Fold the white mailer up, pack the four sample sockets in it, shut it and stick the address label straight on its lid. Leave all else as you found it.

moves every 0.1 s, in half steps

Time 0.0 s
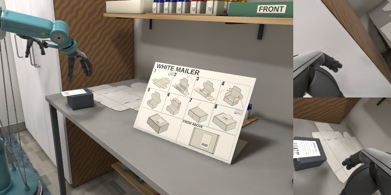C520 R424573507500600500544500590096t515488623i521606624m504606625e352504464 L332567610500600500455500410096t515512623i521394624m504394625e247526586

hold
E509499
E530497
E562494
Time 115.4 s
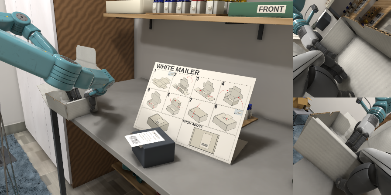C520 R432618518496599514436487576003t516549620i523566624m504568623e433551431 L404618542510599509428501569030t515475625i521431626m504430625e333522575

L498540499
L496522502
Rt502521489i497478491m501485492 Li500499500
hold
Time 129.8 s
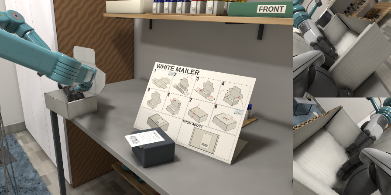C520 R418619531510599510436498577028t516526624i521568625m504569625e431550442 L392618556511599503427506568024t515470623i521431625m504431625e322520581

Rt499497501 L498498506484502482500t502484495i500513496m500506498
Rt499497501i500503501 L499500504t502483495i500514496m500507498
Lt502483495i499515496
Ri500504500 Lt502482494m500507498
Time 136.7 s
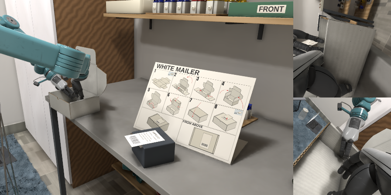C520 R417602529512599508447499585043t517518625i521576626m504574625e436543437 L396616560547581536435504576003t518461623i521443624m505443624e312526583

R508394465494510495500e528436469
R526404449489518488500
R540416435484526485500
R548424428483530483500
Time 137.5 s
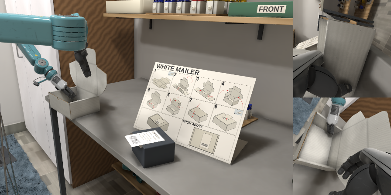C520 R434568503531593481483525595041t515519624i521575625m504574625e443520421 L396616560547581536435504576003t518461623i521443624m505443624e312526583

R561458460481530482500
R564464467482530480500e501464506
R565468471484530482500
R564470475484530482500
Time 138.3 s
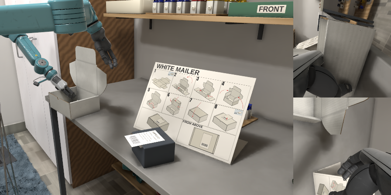C520 R462554490538574445533545583041t515519624i521575625m504574625e443509424 L396616560547581536435504576003t518461623i521443624m505443624e312526583

R566474476484530482500
R566474476482528480500
R563476477484526482500e494478526
R540484486490516487500e496486517
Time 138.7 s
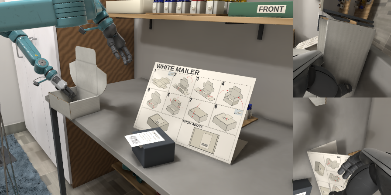C520 R475549484534563430554548569041t515519624i521575625m504574625e442505429 L396616560547581536435504576003t518461623i521443625m505443624e312526583

R515492494497506495500
hold
R502500501
hold
B503498500
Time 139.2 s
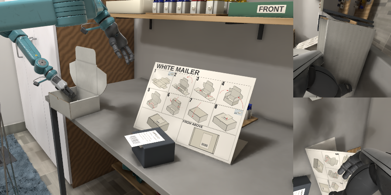C520 R476548484534562429555548568041t515519624i521575625m504574625e442505430 L396616560547581536435504576003t518461623i521443624m505443624e312526583

B510493500
B520485500
B530477500
B539471500
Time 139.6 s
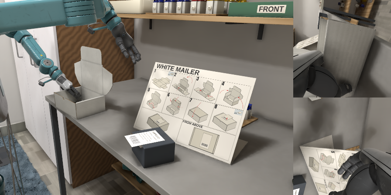C520 R485548485534562429555548569041t515519624i521575625m504574625e452505431 L405616560547581536435504576003t518461623i521443624m505443624e322527584

B545467500
B549464501
B551463501
B550463500
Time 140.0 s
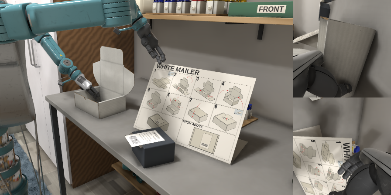C520 R511548486534562430555548569041t515519624i521575625m504574625e478505432 L431616562547581536435504576003t518461623i521443624m505443624e347526585

B546466500
B540470500
B533476500
B524482500
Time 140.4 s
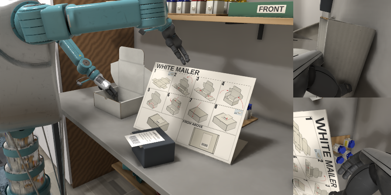C520 R534549488534562429555548569041t515519624i521575625m504574625e500505434 L454616563547581536435504576003t518461623i521443624m505443624e370526587

B514490500
hold
hold
hold
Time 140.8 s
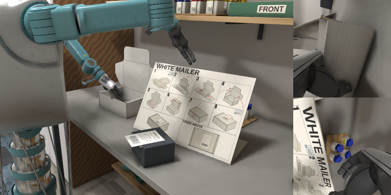C520 R538548488534562429555548569041t515519624i521575625m504574625e505505434 L458616564547581536435504576003t518461623i521443625m505443624e374526587

hold
hold
hold
hold
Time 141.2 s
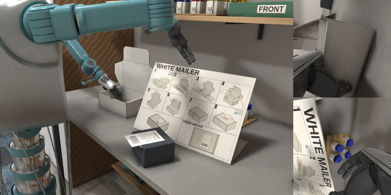C520 R538548488534562429555548569041t515519624i521575625m504574625e504505434 L458616564547581536435504576003t518461623i521443625m505443624e374526587

R514512496t500504500i500495500m500496500 L500498500t501477489i499516493m500506497
R526524490t500505500m500495500 L501498498t500496499i500503499m500501500
R529530487t500505500i500495500m500495500 L504496498t500501500i500499500m500499500
R523528485t500504500i500496500m500496500 Lt500501500i501498500m500498500
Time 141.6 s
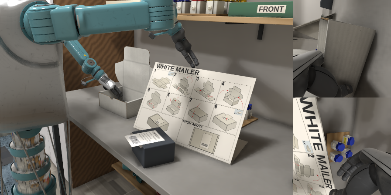C520 R543553486534562429555548569031t515524625i521569625m504569625e505507433 L459615563547581536435504576007t518464624i520442625m505442624e375526587

R518524481t501510498i500493499m500497499 L501496498t500501500i500498500m500498500
R513522477t500502500i500499500m500499500 L500494497t500501500i500498500m500498500
R511520478500500500500t500509498i500494498m500497499 L498476493t499509500i500492500m500493500
R511518478t499497501i500502501m500500501 L492456491t498515500i500487500m500488501
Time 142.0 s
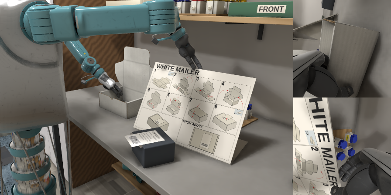C520 R546557482534562429555548568019t516531623i521564624m504566625e506509429 L458612562547581536435504576018t517469624i520436625m505436624e375524587

R511518478i500502501 L486442489499496502500t498512500i501490500
R509518479 L480438489497492503500e492442504
R506512487 L475434490493482505500t499502500e481440505
L464434494488474508500e471442504
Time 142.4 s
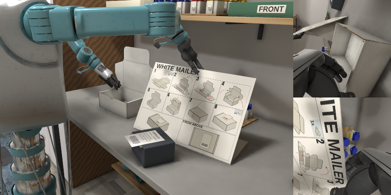C520 R547560478534562429555548568026t515527625i521567626m504567626e506511426 L453599560541583537428505569035t516478624i521428625m505428625e373511588

L456446503482472509500e452458507
L453458513478474508500e436476509
L452468520476474507500e426494509
L451474522475474505500e420500506
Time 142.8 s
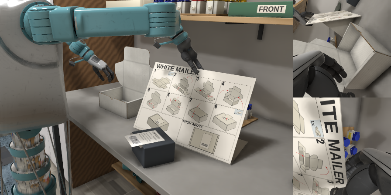C520 R547560478534562429555548568026t515527625i521567626m504567626e506511425 L443590563530590530416510553035t515478624i521428625m505428625e360506590

R500500500 L451478525473476504500e415504503
L451478525473476504500e419500498
L450478526475476505500m499500500e425498493
Re500500500 L450478526474476507500e426494489
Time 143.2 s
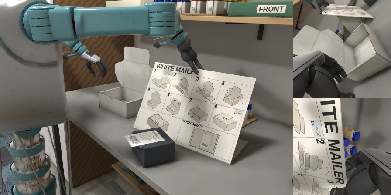C520 R547560478534562429555548568026t515527625i521567626m504567626e506511425 L432586567523596517408516535035t515478624i521428625m504428625e343506589

L450478526474474507500e429494483
L450478526473474504500e426504480
Re500496503 L450478526473476504500e419520475
L454480524476478504500e424530473
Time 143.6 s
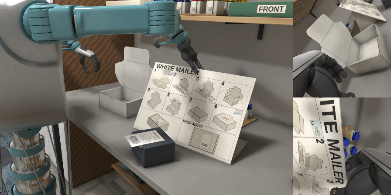C520 R547560478534562429555548568026t515527625i521567626m504567626e506510426 L421581572519598502403518514035t515478624i521428625m504428625e327507585

L470490511483486504500
L489494504
hold
hold
hold
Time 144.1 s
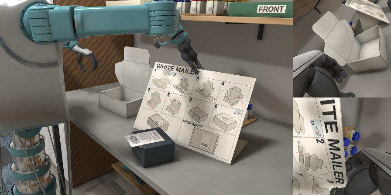C520 R547560478534562429555548568026t515527625i521567626m504567626e506510426 L419580573517599498402517509035t515478624i521428625m504428625e321510583

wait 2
L498500499
hold
L498498499
hold
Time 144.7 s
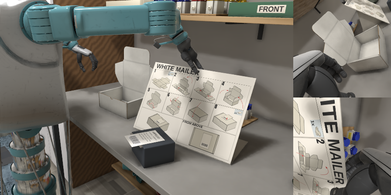C520 R547560478534562429555548568026t515527625i521567626m504567626e506510426 L419580573517599498402517509035t515478624i521428625m504428625e320510583

hold
hold
Rt500506500i500494500m500494500
hold
Rt500506500i500493500m500494500
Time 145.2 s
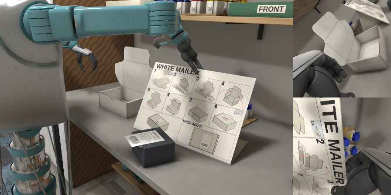C520 R547560478534562429555548568016t515531625i521562626m504562626e506510426 L419580573517599498402517509035t515478624i521428625m504428625e320510583

Rt500505500i500493500m500494500
Rt500505500i500493500m500494500
Rt500505500i500493500m500494500
Rt500505499i500498499m500494499
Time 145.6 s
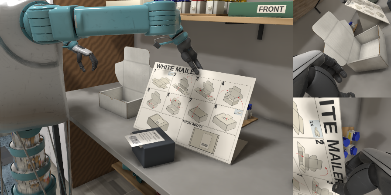C520 R547560478534562429555548568003t515537625i521555627m504555626e506510426 L419580573517599498402517509035t515478624i521428625m504428625e320510583

Rt500505500i500499499m500494499
Rt500502500i500499499m500499499
Rt501512496i499489497m500496498
Rt503523489i498482493m500492495
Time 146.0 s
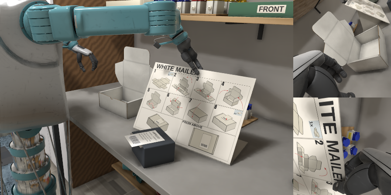C520 R547560478534562429555548568000t515540625i521553626m504554626e506510426 L419580573517599498402517509035t515478624i521428625m504428625e320510583

Rt504531484i498477489m500488493
Rt504530485
Ri501477489
Rt505530485m503489495
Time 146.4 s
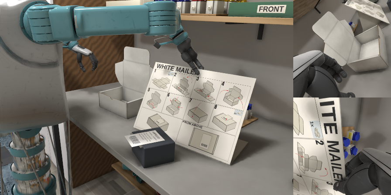C520 R547560478534562429555548569000t515540624i520551626m502552625e506510425 L419580573517599498402517509035t515478624i521428625m504428625e320510583

hold
R500496500
R500488500
R500482500
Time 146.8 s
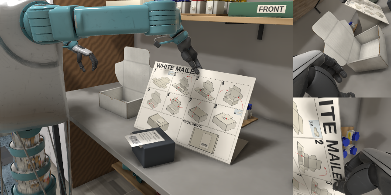C520 R547559478534562429555548569000t516540624i521551626m506552625e506510425 L419580573517599498402517509035t515478624i521428625m504428625e320510583

R499480502
R499484502
R500490500
R500496500
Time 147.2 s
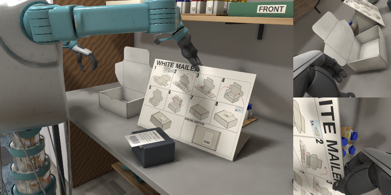C520 R547557478534562429555548569000t516540624i521551626m506551625e506509425 L419580573517599498402517509035t515478624i521428625m504428625e320510583

hold
Rt502531484i498478489m499492495
R498496499t503535480i497475486m499490494
R495484493t504539477i497472484m499488493
R494474485500504500500t504539476
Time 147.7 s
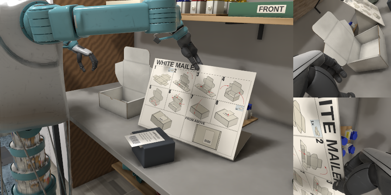C520 R547555477534562429555548568000t516540624i521552626m505551625e506508425 L419580573517599498402517509035t515478624i521428625m504428625e320510583

R497476472499510502500
R505484460499518502500t504539476i497471483
R510490456499520502500
R511492455498522499500
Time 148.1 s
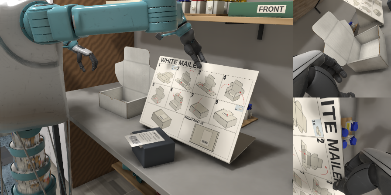C520 R548552469525562426563548561000t516540624i521552626m504551625e506507421 L419580573517599498402517509035t515478624i521428625m504428625e320510583

R513494453498522499500
R511496452500522500500
R512496451499520502500
R512496448499520502500
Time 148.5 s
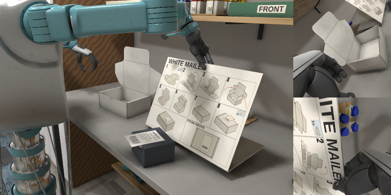C520 R550551459513562423571548551000t516540624i521552626m504551625e506508416 L419580573517599498402517509035t515478624i521428625m504428625e320510583

R513496443498522499500
R513498441498522499500
R515500437499520502500
R518498434499518502500e492496462
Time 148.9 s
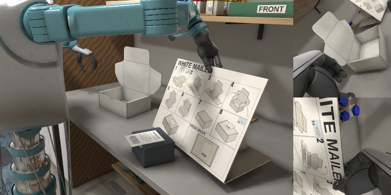C520 R552551446501562421578548539000t516540624i521552626m504551625e505508409 L419580573517599498402517509035t515478624i521428625m504428625e320510583

R519498433500514500500e492496462
R520498431500510500500e490502458
R523498431500506500500t503539477m500489494e487500456
R526500431
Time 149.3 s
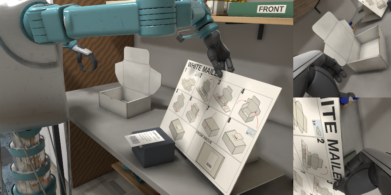C520 R557551431496562422581548534000t516540624i521552626m502551625e503508401 L419580573517599498402517509035t515478624i521428625m504428625e320510583

R526498434
R526500434
R527498432
R527498432
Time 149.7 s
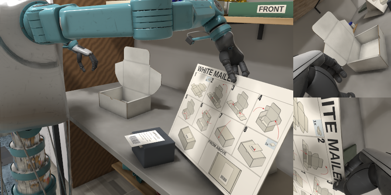C520 R563551417496562422581548534000t516540624i521552626m501550625e500509393 L419580573517599498402517509035t515478624i521428625m504428625e320510583

R527498432
R527498432
R527498432
R526500434t502539476i497470482
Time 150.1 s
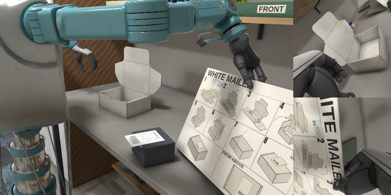C520 R569551403496562422581548534000t516540624i521552626m502550625e497510387 L419580573517599498402517509035t515478624i521428625m504428625e320510583

R526500434
R527498432
R527498432
R524498437
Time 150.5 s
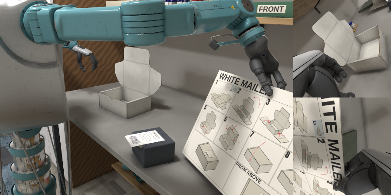C520 R574551389496562422581548534000t515540624i521551626m501550625e496511384 L419580573517599498402517509035t515478624i521428625m504428625e320510583

R515498460
hold
hold
hold
